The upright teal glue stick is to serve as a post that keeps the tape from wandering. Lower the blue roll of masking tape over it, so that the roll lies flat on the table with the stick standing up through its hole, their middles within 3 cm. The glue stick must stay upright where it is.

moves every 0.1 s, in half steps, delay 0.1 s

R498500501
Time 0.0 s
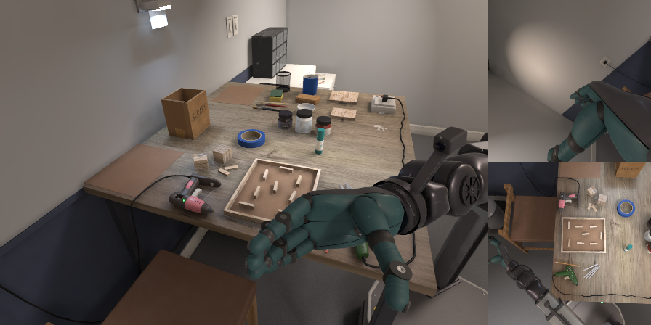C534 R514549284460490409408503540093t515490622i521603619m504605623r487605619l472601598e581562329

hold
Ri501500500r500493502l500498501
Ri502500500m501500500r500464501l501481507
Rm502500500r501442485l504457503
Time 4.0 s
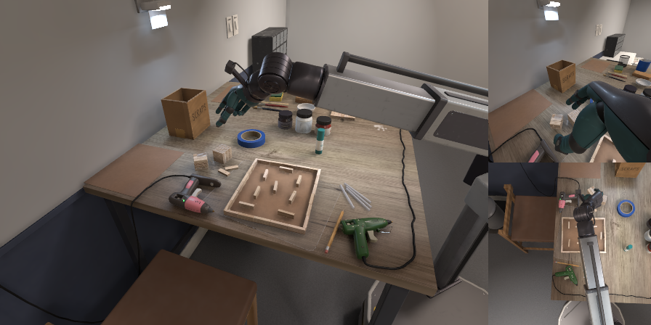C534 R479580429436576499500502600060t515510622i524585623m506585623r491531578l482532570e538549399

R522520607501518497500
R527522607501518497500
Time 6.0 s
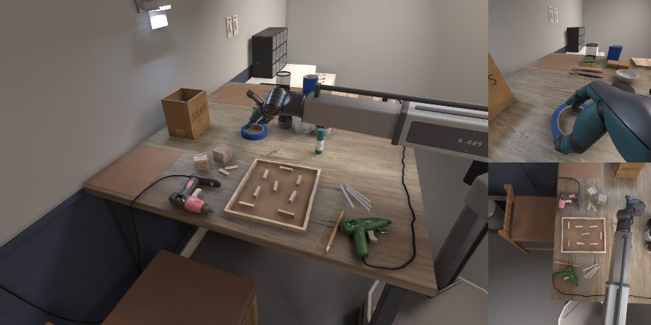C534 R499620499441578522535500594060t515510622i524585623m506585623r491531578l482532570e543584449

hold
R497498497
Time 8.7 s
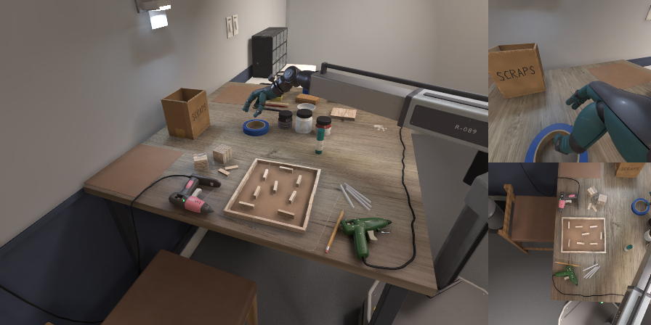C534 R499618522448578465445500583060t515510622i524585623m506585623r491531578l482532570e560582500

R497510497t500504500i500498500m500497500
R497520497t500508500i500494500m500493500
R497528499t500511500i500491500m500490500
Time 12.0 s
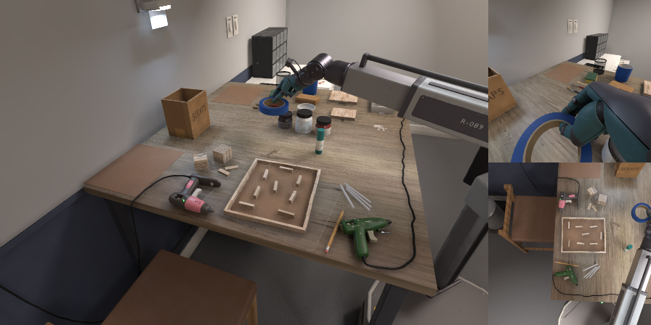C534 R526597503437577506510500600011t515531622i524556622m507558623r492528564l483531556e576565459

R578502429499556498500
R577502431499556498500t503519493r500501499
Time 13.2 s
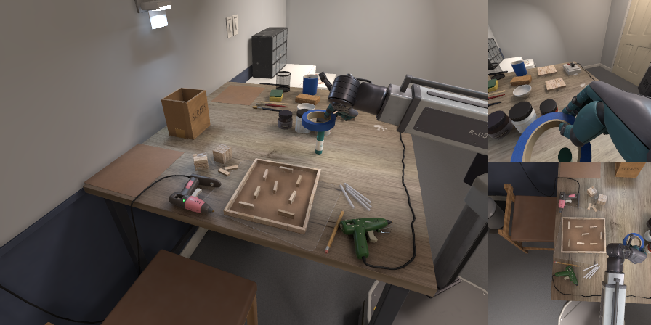C534 R570601468470577556588500548011t515531622i524556622m507557623r492529564l483531556e584568415

R507512491
hold
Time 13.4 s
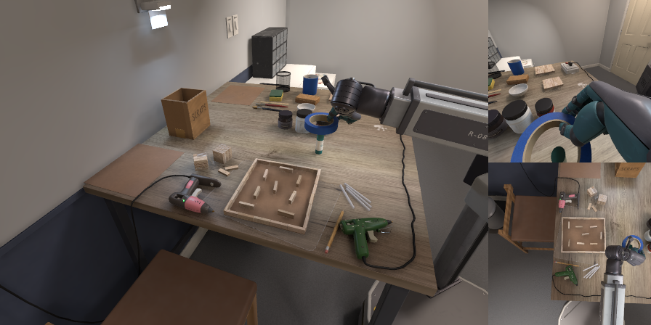C534 R572603467470577556588500547011t515531622i524556622m507557623r492529564l483531556e586570414

Rt504519493m499489495
hold
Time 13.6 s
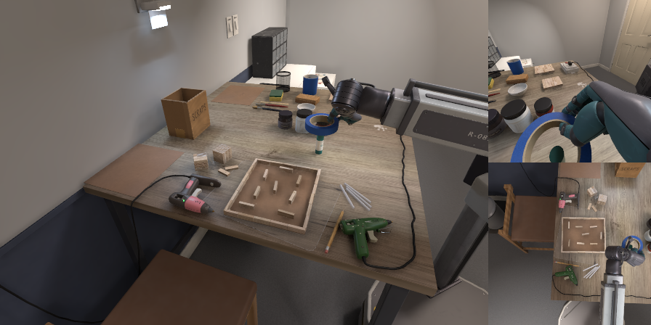C534 R572603467470578556588500547011t515531622i524556622m507557623r492529564l483531556e586570413

hold
hold
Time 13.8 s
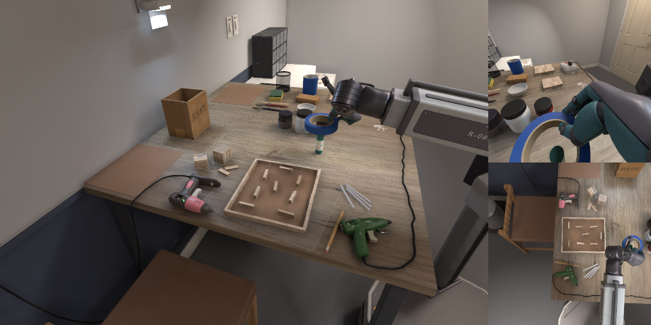C534 R572603467470578555588500547011t516531622i524556622m507557623r492529564l483531556e586570413

R505506496500502500500
R511514494501504502500
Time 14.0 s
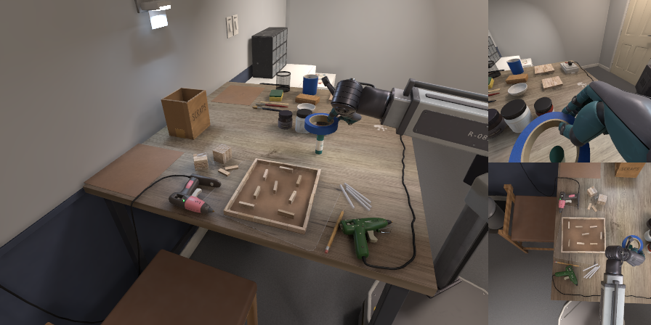C534 R572603467471578555588500547011t516531622i524556622m507557623r492529564l483531556e586570413

R512526493501506502500
R509536495498506501500
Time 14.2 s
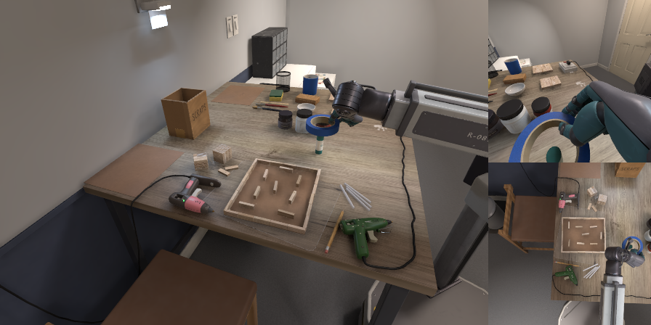C534 R574605466471577556589500546011t516531622i524556622m507557623r492529564l483531556e587572413

R505550496
R501558497
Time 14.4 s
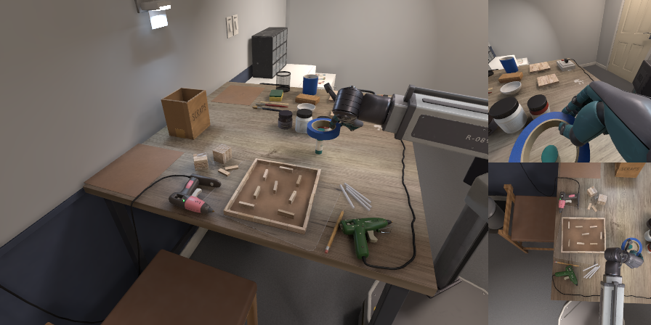C534 R575610466472578556590500544011t516531622i524556622m507557623r492529564l483531556e588574413

R499560498
R497556499500500500500
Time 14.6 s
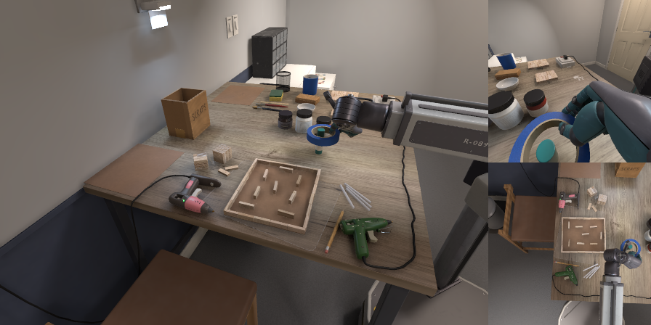C534 R575616466472578556590500544011t516531622i524556622m507557623r492529564l483531556e588579413

R497550499
R497542499
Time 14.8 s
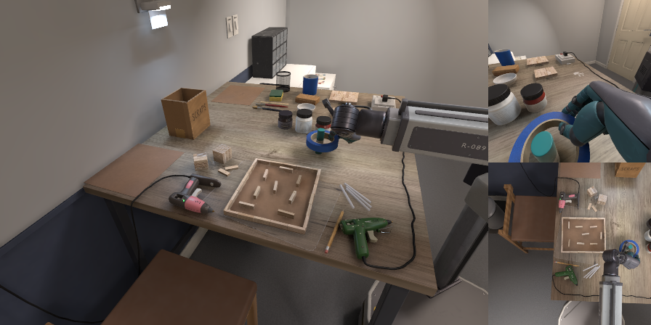C534 R575622466472578557590500544011t516531622i524556622m507557623r492529564l483531556e588584413

R499534498
R499528498
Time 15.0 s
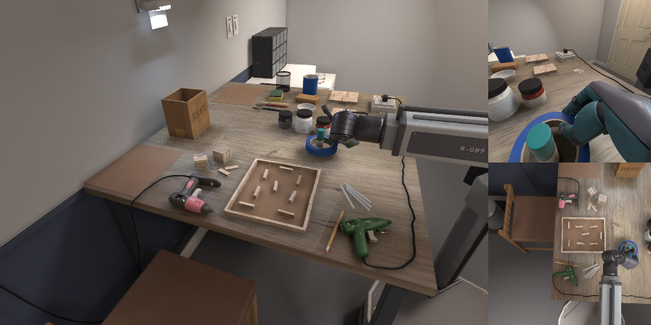C534 R575626466472578557590500544011t516531622i524556622m507557623r492529564l483531556e588588413

R497518499
R497512499
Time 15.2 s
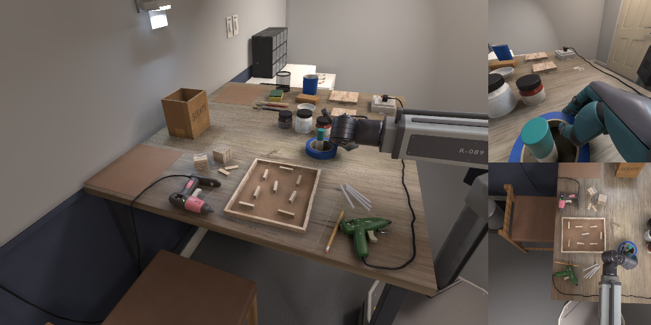C534 R575629466472578557590500544011t516531622i524556622m507557623r492529564l483531556e588590413

hold
Rt502518493i498495498
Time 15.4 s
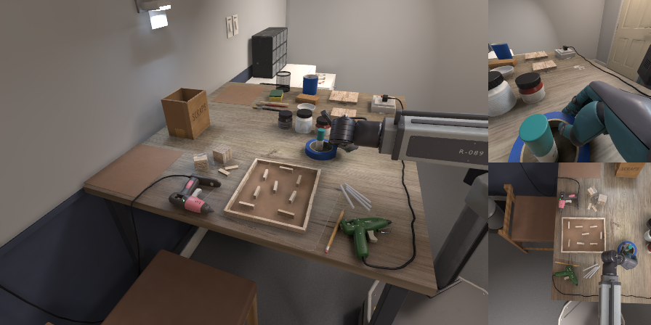C534 R575630466472578556590500544011t517531622i524557622m507557623r492529564l483531556e588591413

hold
hold
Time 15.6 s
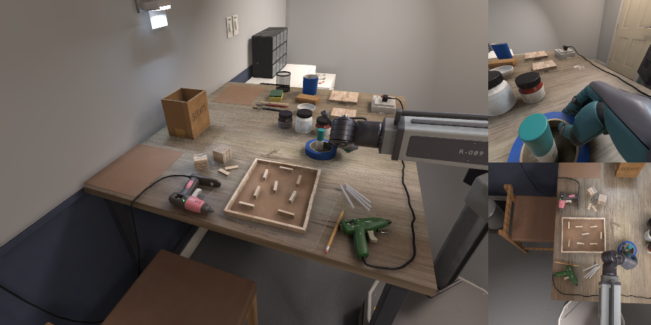C534 R575630466472578556590500544011t517531622i523557622m507556623r492529564l483531556e588592413

R497500497t501510497i500497499m499495498
Rt500501500i501500500m500501500r500500499
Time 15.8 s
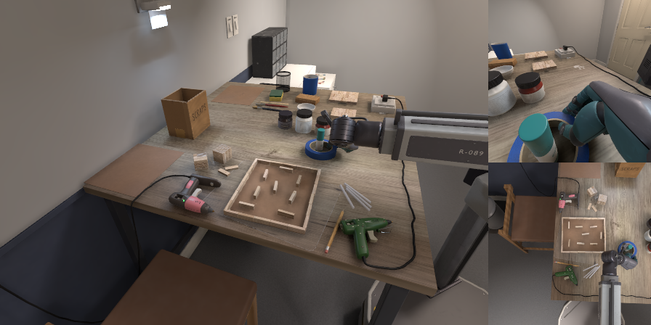C534 R575630466472578556590500544011t517531622i523557622m507556623r492529564l483531556e588592413

Rt500499500r500499500
R500498500i500501500m500501500r499500500
Rt500500499r500501500
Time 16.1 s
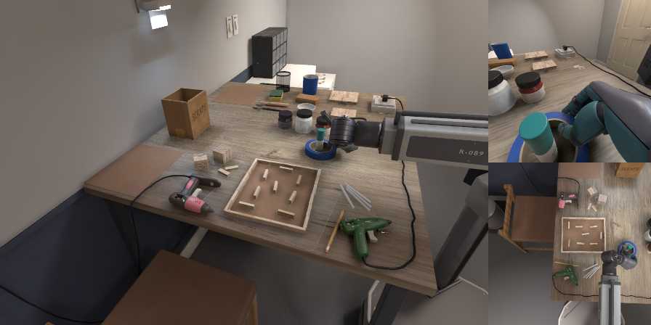C534 R575630466472578556590500544014t517529623i524558622m507558623r493529564l483531556e587592413

R500496500t500500499i500502501m500501500r500501500
R500488500t500496500i500505501m500505500
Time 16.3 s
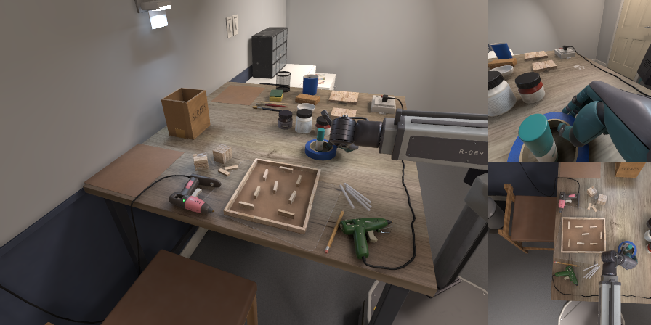C534 R575630466472578556590501544015t517528622i524558622m507558623r492529565l483531557e588591413

R500480500t499493500i500510501m500510500r500500505l500500502
R499466498t499495500i500509501r499499506l500500509
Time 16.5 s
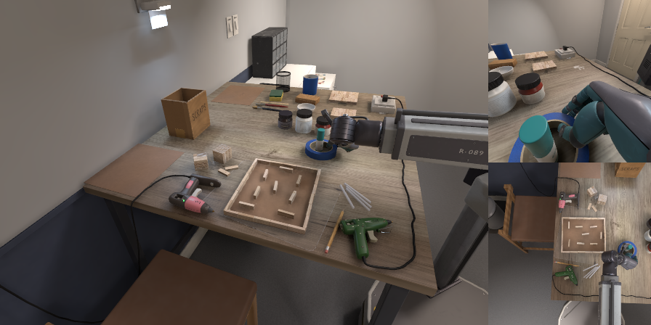C534 R575629466472578556590501544017t516527622i524560622m507559623r493529565l483531557e588591413

R499452498t499499500i500505500r499501510l500500506
R506438498502502499500t499503500m499502500r499502508l499501509
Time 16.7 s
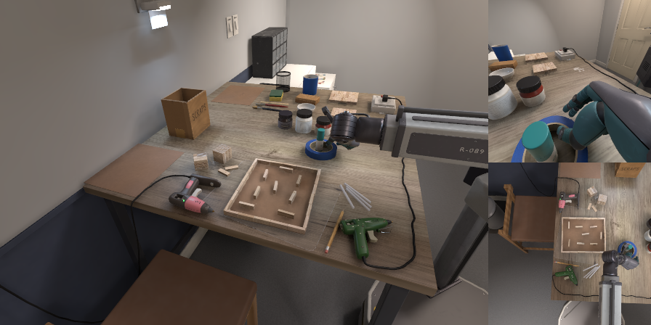C534 R575626466472578556590501544029t516523622i524567623m507567623r492529569l483531559e588588413

R512428498502504499500l499501505
R519420495500508500500t500503500i500501500r500501503l499501506
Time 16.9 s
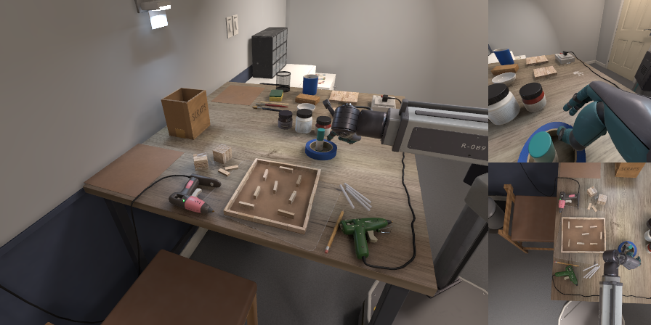C534 R576619466473578556590500543029t515524622i524568623m507568623r492530574l483531564e588583413

R523418494500512500500l500501504
R523426494502512499500t500501500
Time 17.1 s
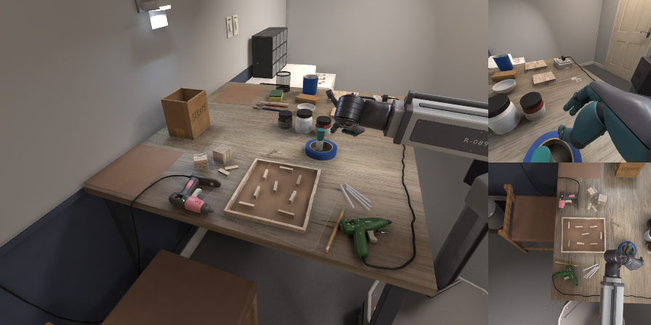C534 R578611466474578557591501541027t515526622i524568623m506568623r491531577l482532568e589577413

R519438495502510499500
R515454494
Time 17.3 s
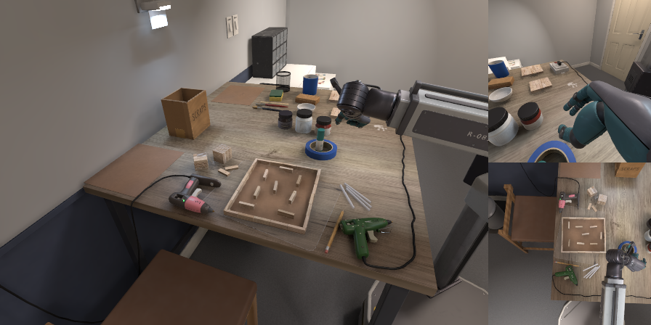C534 R581603465476578558593500537027t515527622i524569623m506568623r492531578l482532570e590570413

R509470497
R504486499
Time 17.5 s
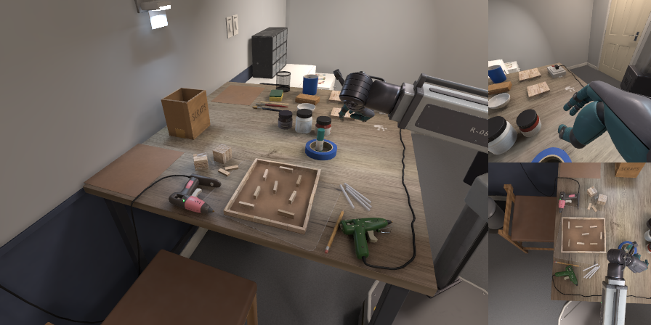C534 R583598464478578559594500535027t515527622i524569623m506568623r492531578l482532570e591566413

hold
R497500499500502500500
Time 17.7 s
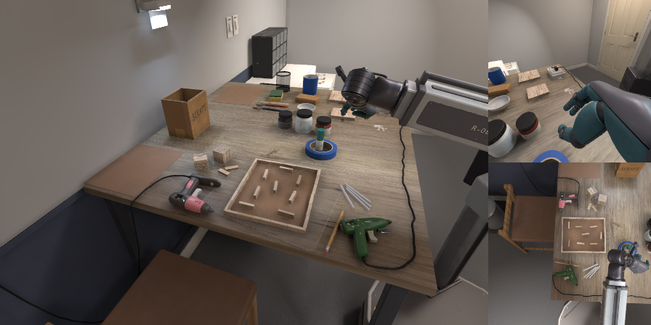C534 R583596464478578559594500535027t515527622i524569623m506568623r492531578l482532570e592565412

R497500499
hold
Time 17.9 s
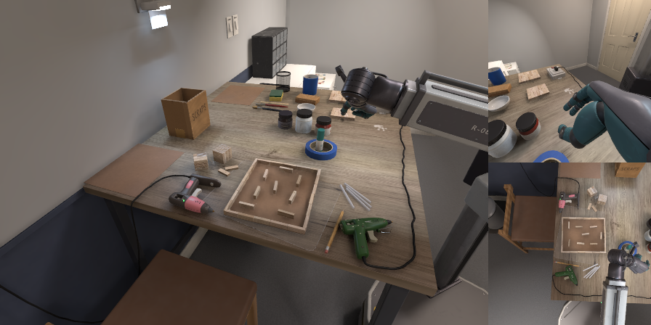C534 R583596464478578559594500535027t515527622i524569623m506568623r492531578l482532570e591565413

hold
hold
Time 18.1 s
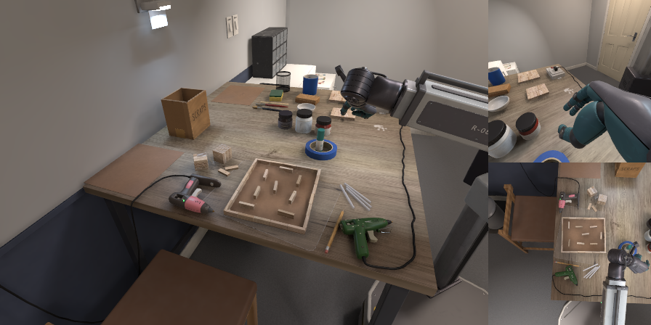C534 R583596464478578559594500534027t515527622i524569623m506568623r492531578l482532570e591565413

hold
hold
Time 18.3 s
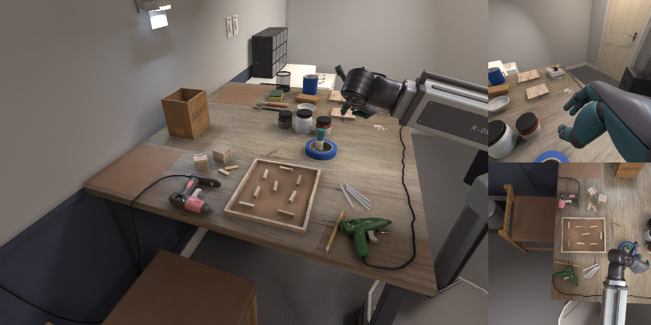C534 R583596464478578559594500534027t515527622i524569623m506568623r492531578l482532570e591565413

hold
hold
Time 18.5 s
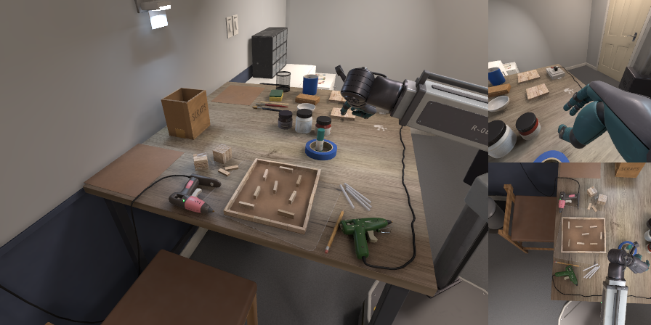C534 R583596464478578559594500534027t515527622i524569623m506568623r492531578l482532570e591565413

hold
hold
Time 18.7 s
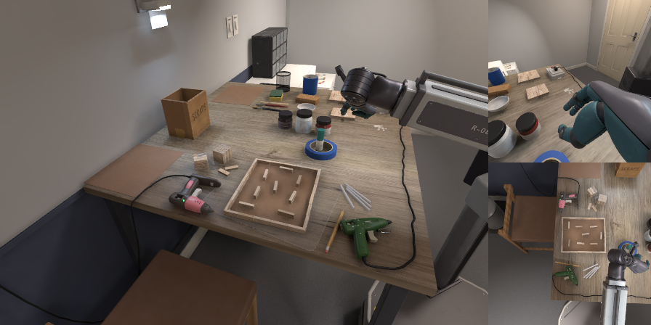C534 R583596464478578559594500534027t515527622i524569623m506568623r492531578l482532570e591565413

done
